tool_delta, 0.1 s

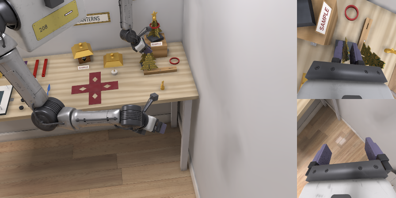R -31 966 798, 38 81 45, 86 -12 -50, 94. L -52 1148 1521, 62 77 17, 27 0 -96, 23. Base. Camera 1263, -3 72 70, 100 4 0

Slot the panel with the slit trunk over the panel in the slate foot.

B500500500
